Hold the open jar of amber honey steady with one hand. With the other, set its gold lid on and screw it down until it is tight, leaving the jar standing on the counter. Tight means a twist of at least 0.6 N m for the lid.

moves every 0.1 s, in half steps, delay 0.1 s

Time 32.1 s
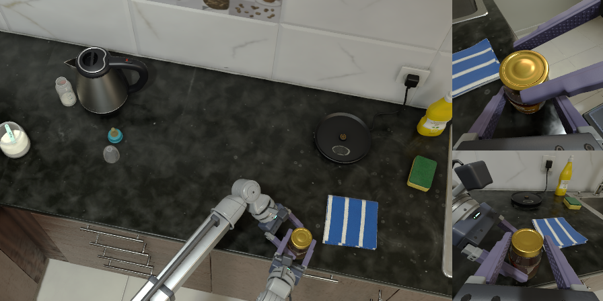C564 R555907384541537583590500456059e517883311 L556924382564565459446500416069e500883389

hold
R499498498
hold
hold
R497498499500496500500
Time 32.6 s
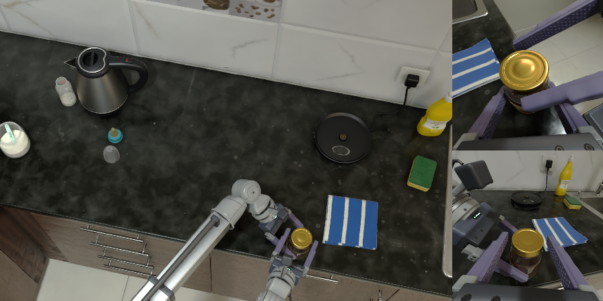C564 R555907384541538583590500456071e516883311 L556924382564565459446500416069e500883388

R497500499500488500500
R497500499500478500500
R497498499500470500500
R497498499500458500500
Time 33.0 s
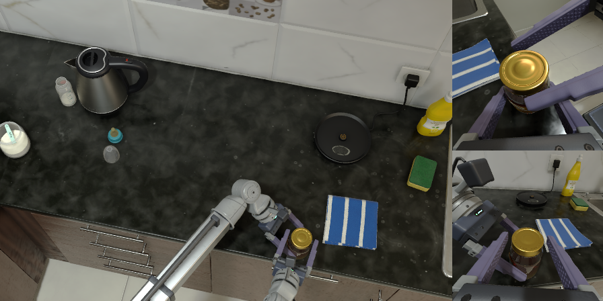C564 R555907384532538587594500466071e520883309 L556924382564565459446500416069e500883388

R496496500500448500500
R496494502502440499500
R494494501502436499500
R495494498502434499500
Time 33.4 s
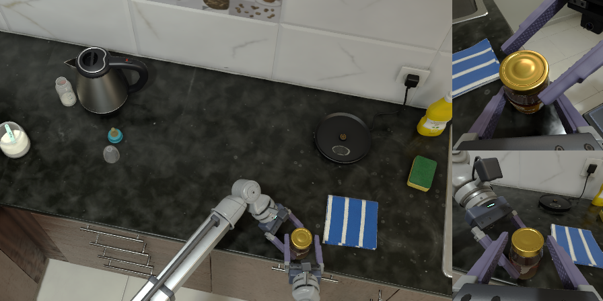C564 R554907385499538592600500502071e535883308 L556924382564565459446500416069e500883389

R495496498500432500500
R495498498500432500500
R495498498500432500500
R495498498500432500500
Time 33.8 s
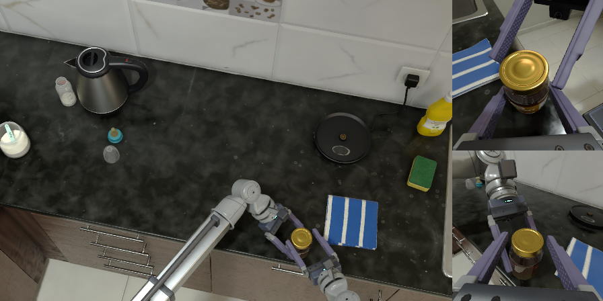C564 R553907384457537582588500547071e559883315 L556924382564565459446500416069e500883389

R495498498500434500500
R495498498498434501500
R494498496498434501500
R496498497500444500500
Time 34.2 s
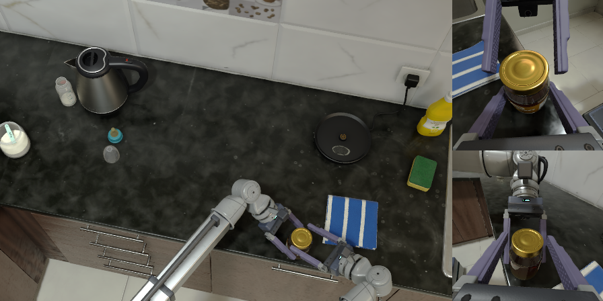C564 R553907384425537554559500581071e579883331 L556924382564565459446500416069e500883389

R496498497500460500500
R496498497500478500500
hold
hold
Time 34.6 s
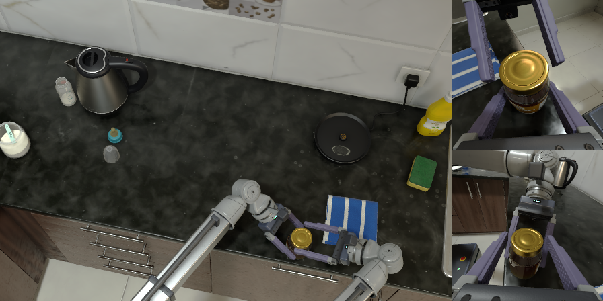C564 R553907384414538534537500593071e588883345 L556924382564565459446500416069e500883389

R497496499500500500460
R497496499500500500460
R497498499500500500460
hold
R497498499500500500460
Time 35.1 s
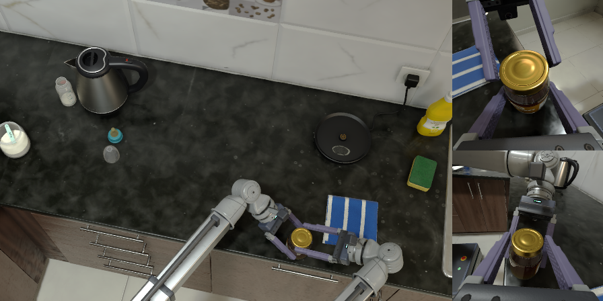C564 R553907384414538534537500593058e588883345 L556924382564565459446500416069e500883389

R497496499500500500490
R497496499500502500490
R497496499500506500490
R497496499500512500500
R497498499500524500500
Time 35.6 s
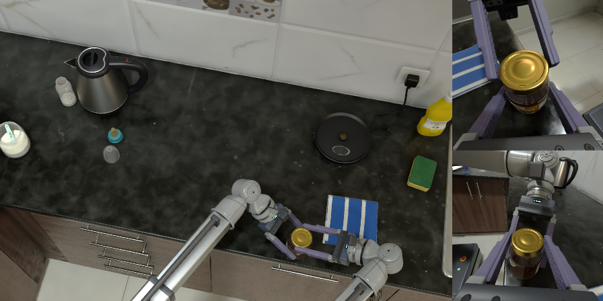C564 R553907384414538535538500592058e588883344 L556924382564565459446500416069e500883389

R498498501500534500500
R498498501500540500500
R498498501500542500500
R498498501500542500500
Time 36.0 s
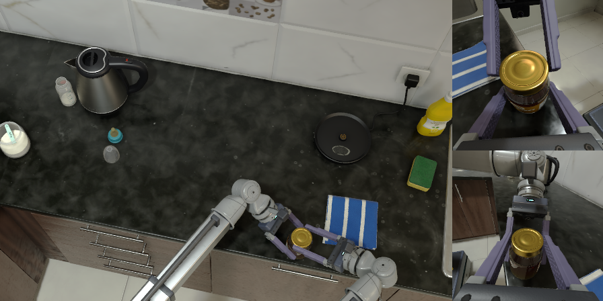C564 R553907384424538553557500582058e582883334 L556924382564565459446500416069e500883389

R498498501500540500500
R500498500500540500500
R500498500500540500500
R499498498500540500500
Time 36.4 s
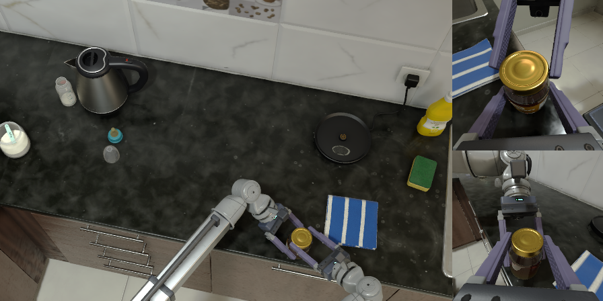C564 R553907384442538572578500563058e571883322 L556924382564565459446500416069e500883389

R497498499500540500500
R498498501500540500500
R500498500500540500500
R500498500500540500500
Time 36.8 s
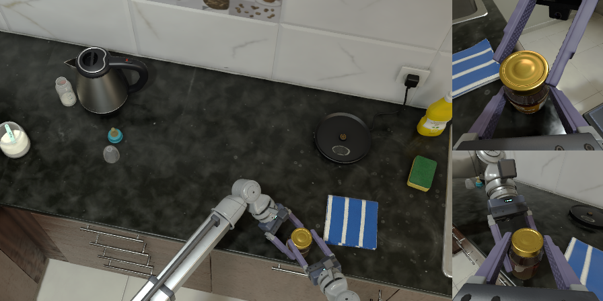C564 R554907385465538586593500538058e557883314 L556924382564565459446500416069e500883389

R499498498500540500500
R499498498500540500500
R500498500500542500500
R500498500500542500500
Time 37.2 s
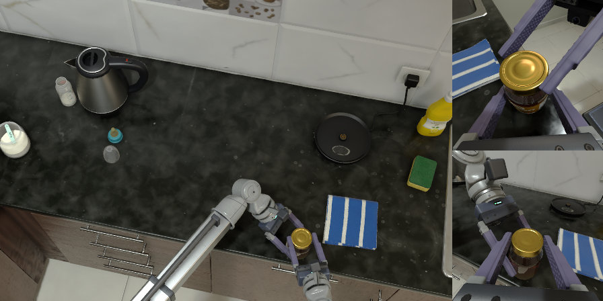C564 R554907385493538592600500507058e539883308 L556924382563565458445500417069e500883389

R500498500500542500500
R502498499500544500500
R502498499500544500500
R501498497500536500500
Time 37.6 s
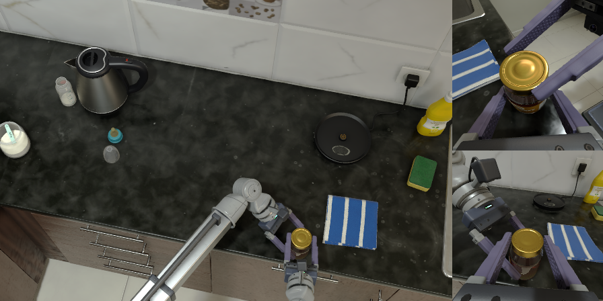C564 R554907385515538591599500484058e530883308 L556924382563565457443500418069e500883390

R501498497500526500500
hold
L500498500
hold
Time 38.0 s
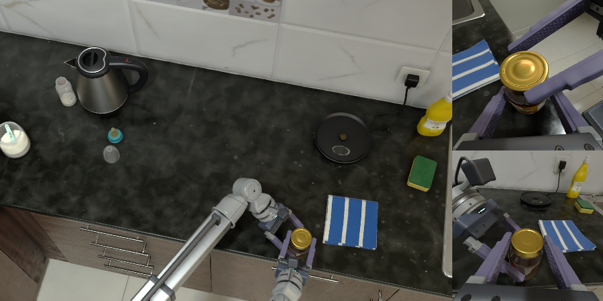C564 R555907385529538588595500469058e522883309 L556924382563565457444500417069e500883389

hold
hold
R497498499500506500500
R497498499500510500500 L500498500500496500500
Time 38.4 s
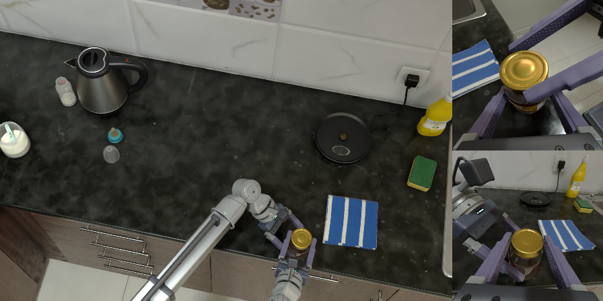C564 R555907385530538588595500468058e522883309 L556924382564565458445500417069e500883389

R499498498500514500500
R499498498501516502500
R499498498501514502500
R499496498501510502500
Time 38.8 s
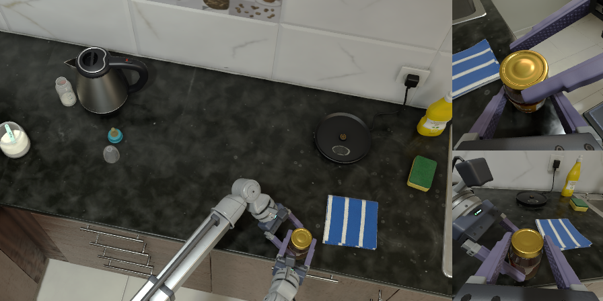C564 R555907385536538585592499461058e519883310 L555924382564565458445500417067e500883389

L502498499500496500460
hold
hold
hold
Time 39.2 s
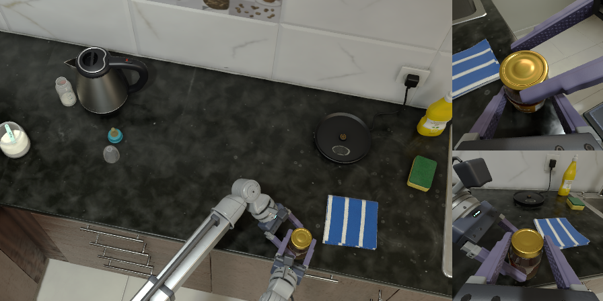C564 R555907385538538584591500459058e518883311 L555924382564565458445500417067e500883389

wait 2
R498498496501500502500
R498498496501498502500
R498498496500498500500
hold
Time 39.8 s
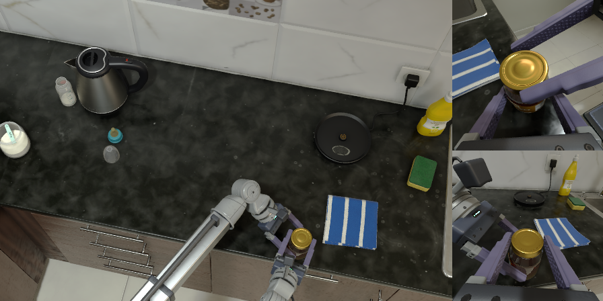C564 R555907385537538585592500460058e519883310 L556924382564565459445500416067e500883389

hold
R499498498501500502512
hold
hold
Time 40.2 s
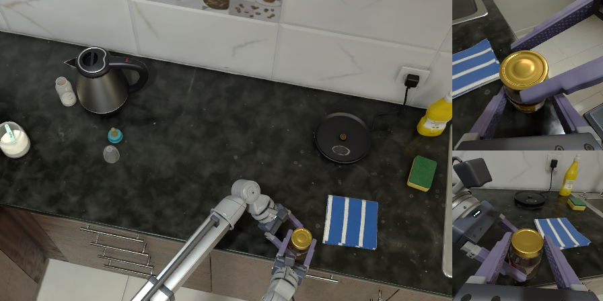C564 R555907385536538585592500461058e519883310 L556924382564565459446500416067e500883388

hold
hold
hold
hold
R497498499500494500500
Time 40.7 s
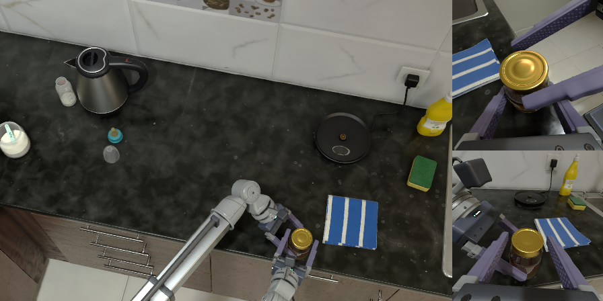C564 R555907385536538585592500461070e519883310 L556924382564565459446500416067e500883388

R497498499500484500500
R497498499500470500500
R497498499500460500500
R496496500502458499500
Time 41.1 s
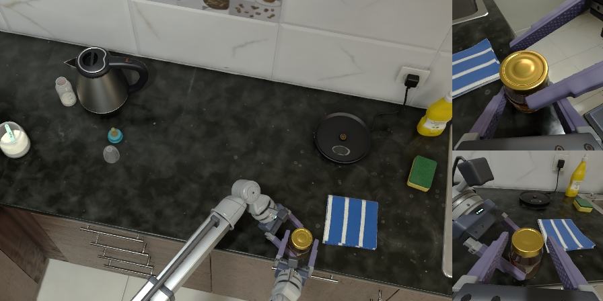C564 R555907384524539589597501474070e527883308 L556924382564565459446500416067e500883388

R496496502502462499500
R496496502502476499500
hold
hold
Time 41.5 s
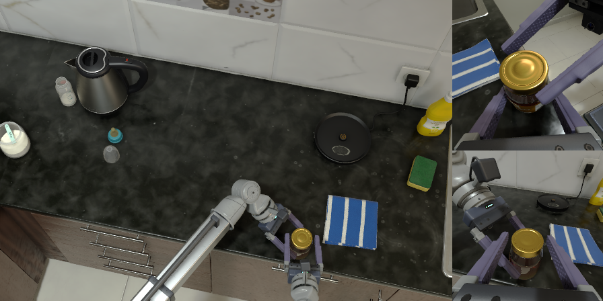C564 R555907385505538592600500495070e535883308 L556924382564565459446500416067e500883388

hold
R499498498500500500460
R499498498500500500460
R497498499500500500460
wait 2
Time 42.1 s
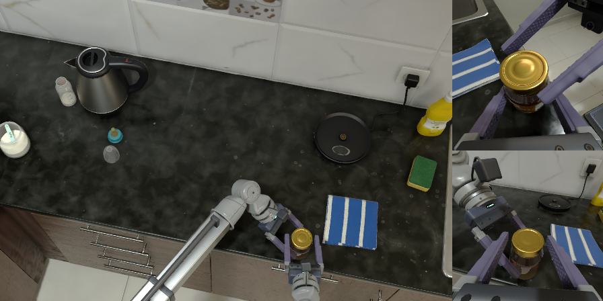C564 R554907385504538592600500496064e535883308 L556924382564565459446500416067e500883388

R500498500500500500460
R497498499500500500490
R497498499500500500490
R497498499500500500490
R497496499500504500500
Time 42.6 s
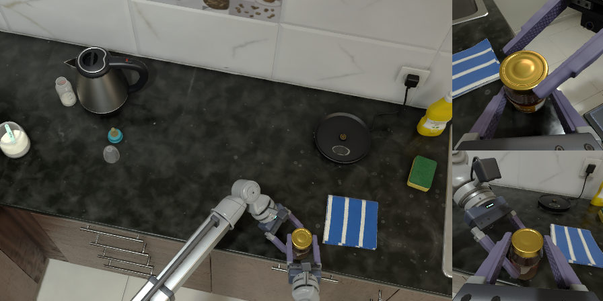C564 R554907385504538592600500495058e535883308 L556924382564565459446500416067e500883388

R497496499500510500500
R497498499500522500500
R500498500500530500500
R500498500500528500500
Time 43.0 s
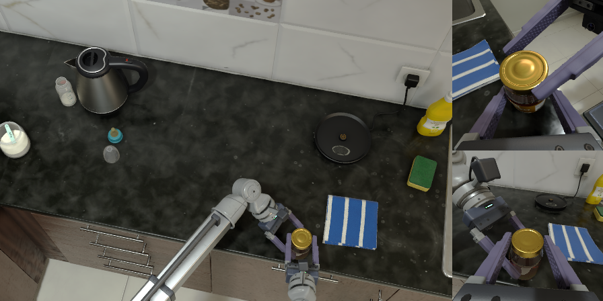C564 R554907385514538591599500485058e530883308 L556924382563565457443501418067e500883389

R499498498500522500500
hold
hold
R500498496501508502500
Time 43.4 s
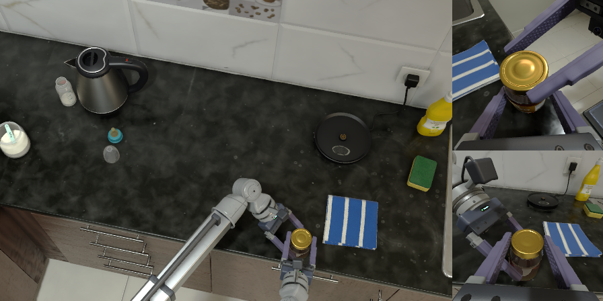C564 R554907385520538590598499479058e527883308 L555924382563565457443501418067e500883389

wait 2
R499496498501498502500 L501498502
R499496498501492502500
R499496498501492502500
R498496496
